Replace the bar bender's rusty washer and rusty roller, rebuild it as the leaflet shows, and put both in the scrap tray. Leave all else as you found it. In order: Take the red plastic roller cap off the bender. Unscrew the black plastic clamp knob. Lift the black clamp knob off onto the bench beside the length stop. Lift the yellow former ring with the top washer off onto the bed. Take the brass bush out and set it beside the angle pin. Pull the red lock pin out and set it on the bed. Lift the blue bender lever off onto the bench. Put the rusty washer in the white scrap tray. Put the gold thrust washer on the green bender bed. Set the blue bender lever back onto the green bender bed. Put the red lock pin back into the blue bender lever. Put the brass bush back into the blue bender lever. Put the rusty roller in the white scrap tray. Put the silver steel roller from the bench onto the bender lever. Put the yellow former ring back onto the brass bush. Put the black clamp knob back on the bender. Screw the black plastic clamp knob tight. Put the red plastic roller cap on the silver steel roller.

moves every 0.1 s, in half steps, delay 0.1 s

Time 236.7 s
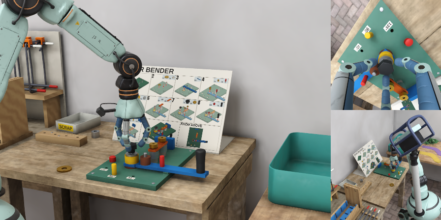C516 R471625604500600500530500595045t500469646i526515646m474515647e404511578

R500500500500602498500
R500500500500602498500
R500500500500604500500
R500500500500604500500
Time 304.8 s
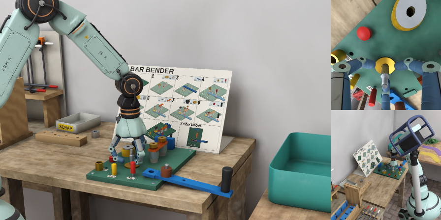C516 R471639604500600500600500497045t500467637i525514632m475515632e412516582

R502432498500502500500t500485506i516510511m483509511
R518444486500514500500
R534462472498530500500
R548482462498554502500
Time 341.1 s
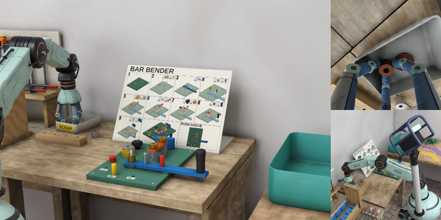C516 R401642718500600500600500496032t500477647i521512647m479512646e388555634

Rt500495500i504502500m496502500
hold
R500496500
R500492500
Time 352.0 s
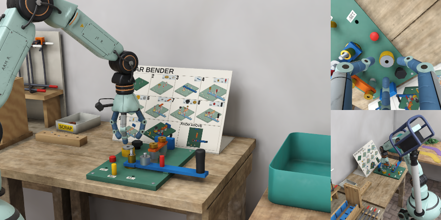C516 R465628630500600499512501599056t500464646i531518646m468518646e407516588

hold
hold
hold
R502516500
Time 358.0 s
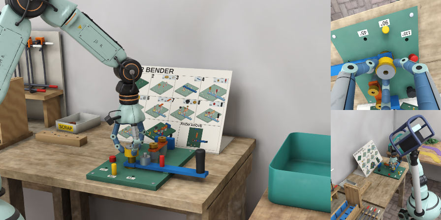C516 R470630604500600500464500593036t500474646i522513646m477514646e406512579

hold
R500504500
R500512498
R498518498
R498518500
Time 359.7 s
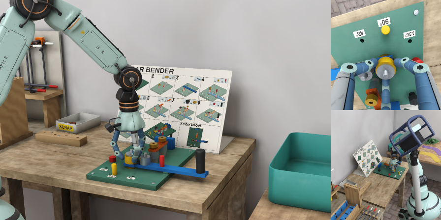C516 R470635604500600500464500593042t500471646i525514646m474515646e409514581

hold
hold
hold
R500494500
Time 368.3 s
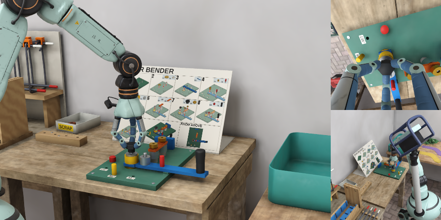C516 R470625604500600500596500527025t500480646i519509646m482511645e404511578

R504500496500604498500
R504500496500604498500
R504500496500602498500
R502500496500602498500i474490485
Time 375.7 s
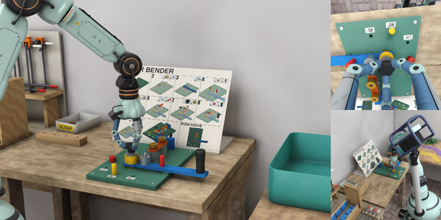C516 R471625604500600500457500590026t500481646i519510646m481512646e404511578

R504500500500602498500i473487483
R504498500500604498500
R504498500502604498500
R504500500502604498500
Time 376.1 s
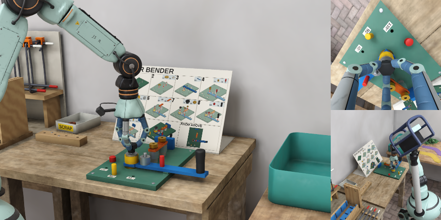C516 R470625604500600500532500595025t500481646i519509646m482512646e405511578

R504498500500602498500
R506498500500604500500
R506500500500604498500i472489483m522483485
R506498498500604498500
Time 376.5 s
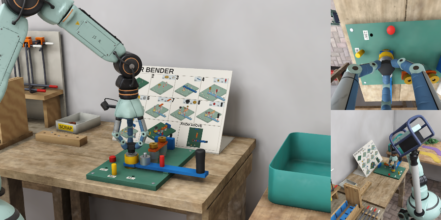C516 R470625604499600500589501545025t500481646i519509646m482512646e405511578

R506498498500602498500
R506500496500602498500
R504498496500602498500
R504498496500602498500
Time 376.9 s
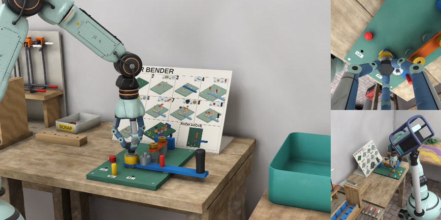C516 R471625604499600500595500469025t500480646i519509646m481511646e405511578

R504500496500602498500
R504498496500602498500
R504498494500602498500
R502500494500604498500
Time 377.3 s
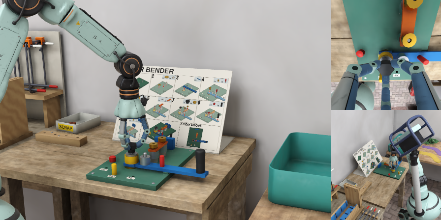C516 R471625605500600500547500412025t500480647i518509646m481511646e405511578

R502498496500604498500i473490484m523484485
R502498496498598500500
R500498496498586500500
R500498496500562500500i475489485
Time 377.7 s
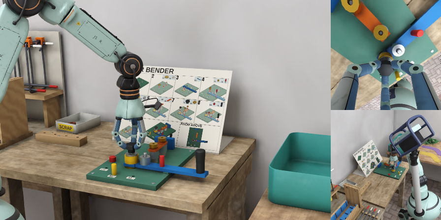C516 R471625604500600500474500403025t500480646i517510646m479510646e405511578

R498498496500528500500
hold
Ri476487485m526486485
hold
Rt500512495i487493494m514493494
Rt500501500i499500500m500499500
Rt500498500i502501500m498501500
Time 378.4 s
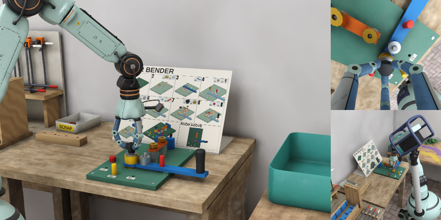C516 R471625604500600500455500411026t500480647i517511646m479510646e405511578

Rt500496500i503502500m497502500
Rt500491499i507505499m494505499
Rt500491499i508504500m494506500
Rm498503500
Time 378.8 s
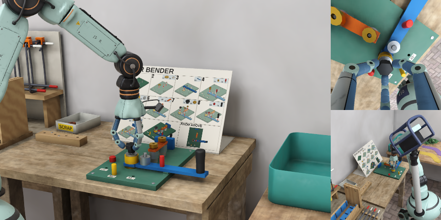C516 R471625604500600500455500410034t500475647i520512646m475511646e405511578

Rt500498500
R500500500500482500500t500501500
R500500500500452500500m501500500
R500500500500426500500
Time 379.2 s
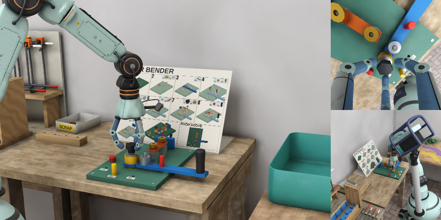C516 R471625604500600500465500406045t500469646i526515646m473515646e405511578

R500500500500408500500
R500500500500400500500
R500500500500398500500
R500500500500396500500
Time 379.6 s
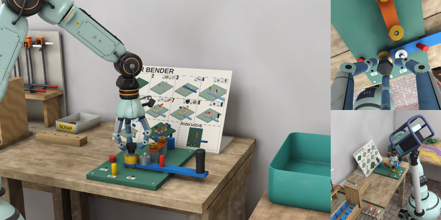C516 R471625604500600500534500406045t500470646i526515646m473515646e405511578

R500500500500398500500
R500500500498398502500
R500500500498400502500
R500502500500398500500
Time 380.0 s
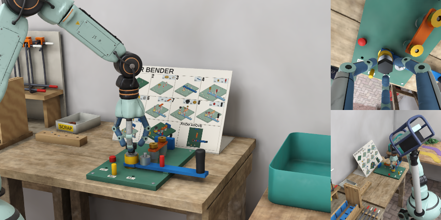C516 R471625604500600500590500456045t500470646i526515646m473515646e405511578

R500500500500396500500
R500500500500396502500
R502500500500396502500
R502500500500398500500
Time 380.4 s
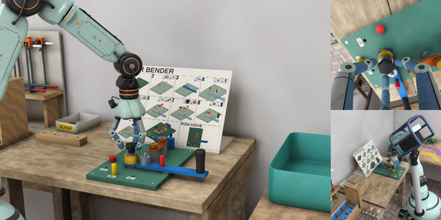C516 R471625604500600500595500532045t500470646i526515646m473515646e405511578

R500500500500398500500
R498500500500396500500
R500500500498398500500
R500500500498398500500
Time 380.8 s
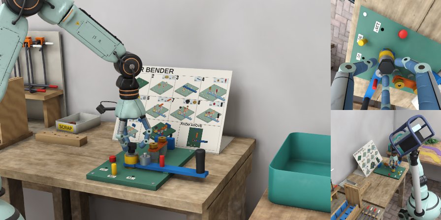C516 R471625604500600500545499589045t500470646i526515646m473515646e405511578

R500500502500398502500
R500500500500396502500
R500500500500396500500
R500500500500396500500
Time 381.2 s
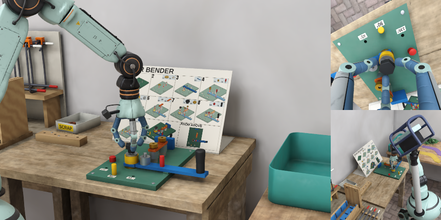C516 R471625604500600500470500595045t500470646i526515646m473515646e405511578

R500500500500398500500
R500500500498398500500
R500500500498398500500
R500500500500406500500
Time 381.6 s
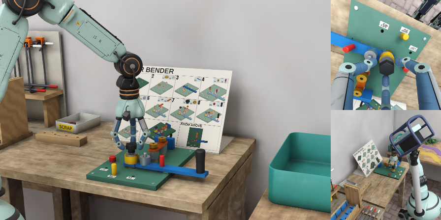C516 R471625604500600500412500547045t500470646i526515646m473515646e405511578

R500500500500414500500
R500500500500438500500
R500500500500470500500
hold
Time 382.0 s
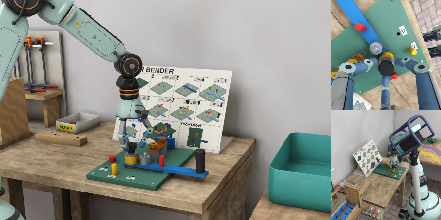C516 R471625604500600500400500494045t500470646i526515646m473515646e405511578

hold
Rt500504500i497498500m504498500
hold
Rt500504500i497498500
Rt500504500i497498500m504498500
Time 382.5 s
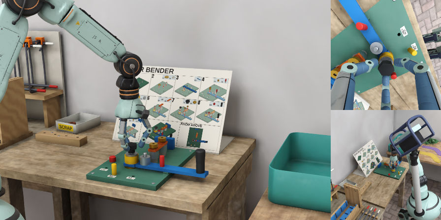C516 R471625604500600500400500494040t500472646i525514646m476514646e405511578

Rt500504500i497498500m504498500
Rt500504500i497498500
Rt500504500i497498500m499501500
Rt500504500i497498500m499501500
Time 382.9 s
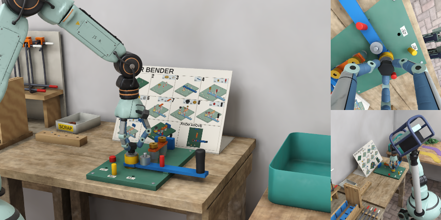C516 R471625604500600500400500494031t500477646i521512646m478512647e405511578

Rt500504500i496498500
Rt500501500i499500500m502499500
Rt500506497i491495496m511494496
Rt500513494i483490491m519489491
R500500500500506500500t500515493i481488489m520489490
R500500500500532500500t500514493i483489490m518490490
R500500500500562500500m518490491
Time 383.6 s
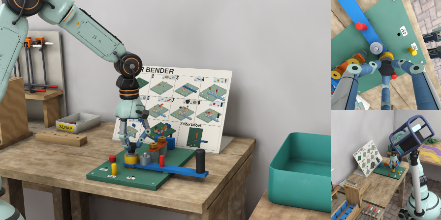C516 R471625604500600500400500495026t500481646i518510646m480512646e405511578

R500500500500586500500i482491490m517489491
R500500500500598500500t500513494
R500500500500602500500t500514493i480490489m517488490
R500500500500602500500t500516492i478489487m519486489
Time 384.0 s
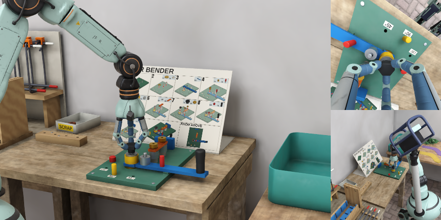C516 R471625604500600500415500552026t500481646i519510646m481513646e405511578

R502500500502604498500t500518491i476487485m522485487
R502500502500604498500t500519490i474487484m523484486
R502500502500604498500m522484486
R504500500500602500500
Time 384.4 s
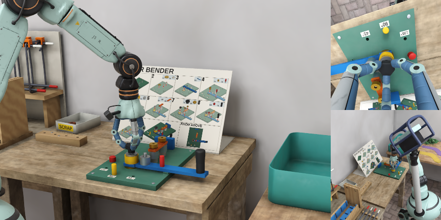C516 R471625604500600500475500597026t500481646i519509646m481512646e405511578

R504500500502602498500
R504500500502604498500
R504500500500604498500
R506500500500604498500
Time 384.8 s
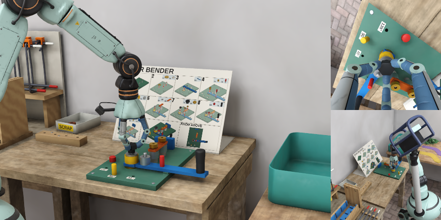C516 R470625604500600500550500587025t500481646i519509646m482512646e405511578

R506500500500604498500m520483487
R506500498500602498500
R506500498500604498500
R504500498500602498500t501520490i473490484
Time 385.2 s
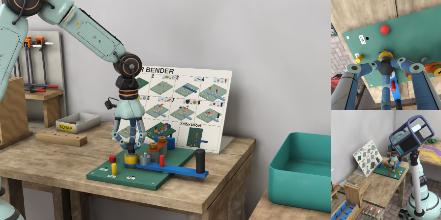C516 R470625604500600500596500527025t500480646i520508646m482511646e405511578

R504500496500602498500
R504500496500604498500
R504500496500602498500
R504500496500602498500
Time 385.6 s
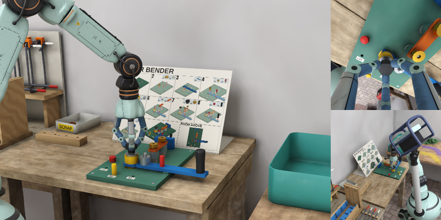C516 R471625604500600500588500452025t500480646i519509645m481510646e405511578

R502500496500604498500
R502500496500604498500
R502500494500602498500t501520489i475489485
R502500496500602500500
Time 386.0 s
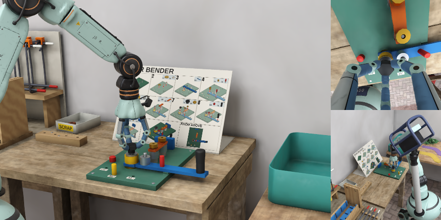C516 R471625604500600500529500404025t500480646i518509645m480510646e405511578

R500500496500590500500
R500498496498576498500
R500498496498546498500
R500500498500516500500t501520490i477488486m523486486
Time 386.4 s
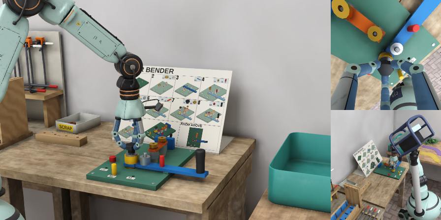C516 R471626604500600500462500407026t500480646i517509645m479509646e405511578

hold
Rt501521490
Rt501516492i482490490m518489490
Rt500505498i494496497m506496497
Rt500499500i501500500m499500500
Rt500497500i503502500m498501500
Rt500495500i504503500m496502500
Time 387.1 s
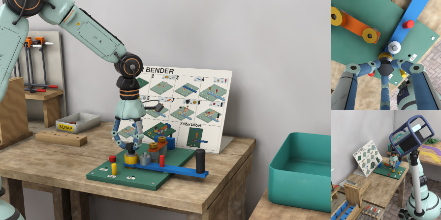C516 R471625604500600500456500410029t500478646i519510646m478510646e405511578

Rt500492500i507505500m495505500
Rt500492500i506504501
Rt500496500m498503500
R500500500500496500500
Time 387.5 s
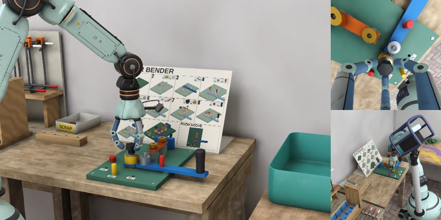C516 R471626604500600500456500410043t500470646i525514646m473514646e405511578

R500500500500468500500
R500500500500436500500
R500498500500416500500
R500498500500404500500
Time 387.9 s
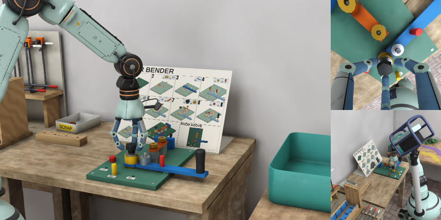C516 R471625604500600500487500401044t500470646i526515646m473515646e405511578

R500500500498400500500
R500502500498400502500
R500500500500398502500
R500500500500396500500
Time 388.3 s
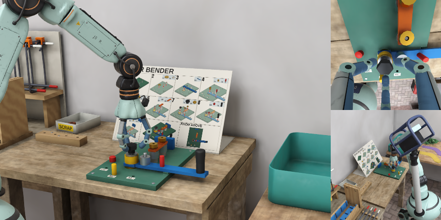C516 R471625604500600500559500419044t500470646i526515646m473515646e405511578

R500500500500396500500
R500500500500398502500
R500500500500398502500
R500500500500398500500
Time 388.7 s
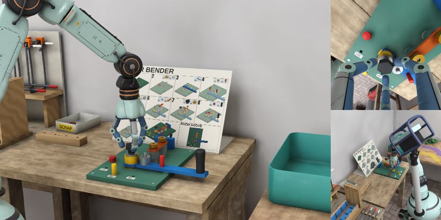C516 R471625604500600500599500484044t500470646i526515646m473515646e405511578

R500500500500398500500
R500500500498398500500
R500500500498398500500
R500500500500396502500
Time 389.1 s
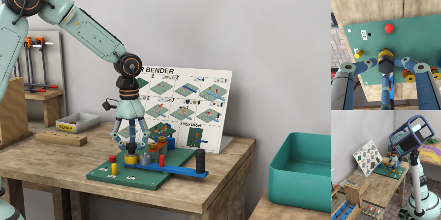C516 R471625604501600500582500558044t500470646i526515646m473515646e405511578

R500500500500398502500
R500500500500400500500
R500500500500398500500
R500500500498398500500
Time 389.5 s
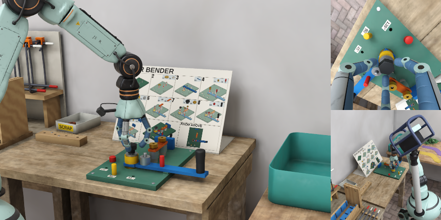C516 R471625604500600500518499598044t500470646i526515646m473515646e405511578

R500500500498398500500
R500500500500398502500
R500500500500398502500
R500500500500396500500
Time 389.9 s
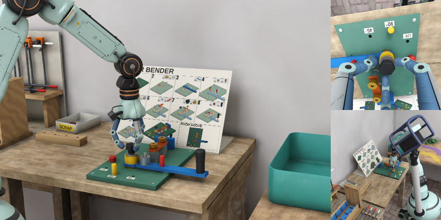C516 R471625604500600500444500583044t500470646i526515646m473515646e405511578

R500500500500396500500
R500500500500400500500
R500500500500410500500
R500500500500422500500
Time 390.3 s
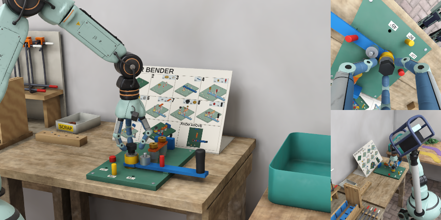C516 R471625604500600500402500521044t500470646i526515646m473515646e405511578

R500500500500454500500
hold
hold
hold
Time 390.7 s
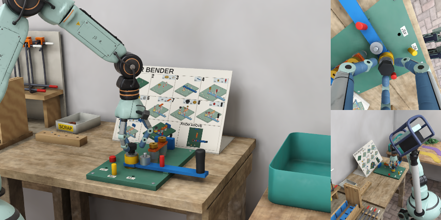C516 R471625604500600500400500493044t500470646i526515646m473515646e405511578

Rt500504500i496498500m504498500
hold
Ri496498500
Rt500504500i496498500m504498500
Ri496498500m504498500
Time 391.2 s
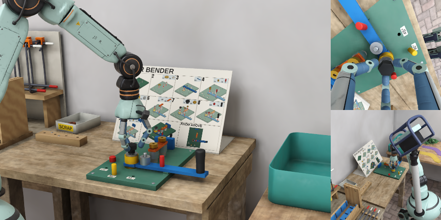C516 R471625604500600500400500494036t500474646i522513646m477513646e405511578

Rt500504500i496498500m504498500
Rt500504501i496498500m500501500
Ri501500500
Rt500504501i501500500
